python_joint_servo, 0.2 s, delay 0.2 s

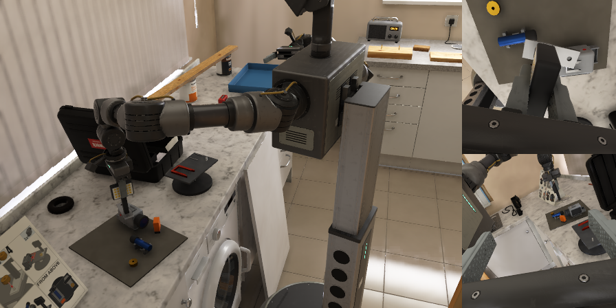R joints -3 58 35 135 -52 46 -89, 337 -275 1356, 14 99 -7, 97 -15 -17, 110. L joints 110 59 -121 90 -76 9 2, 503 507 1133, 0 1 -100, 89 -46 0, 20. Torso joints 924. Base. Camera -429 1258 1927, 48 -72 -51, -85 -53 -5
right.servo_j([-0.046, 1.017, 0.607, 2.359, -0.916, 0.802, -1.550])
right.gripper.move(0.110)
left.servo_j([1.916, 1.029, -2.117, 1.576, -1.323, 0.166, 0.041])
left.gripper.move(0.020)
torso.move(0.924)
base.move(0.000, 0.000, 0.000)

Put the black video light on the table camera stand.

right.servo_j([-0.044, 1.018, 0.608, 2.360, -0.915, 0.802, -1.546])
left.servo_j([2.057, 0.962, -2.169, 1.854, -1.311, 0.209, -0.159])
left.gripper.move(0.010)
base.move(0.000, 0.000, 0.001)
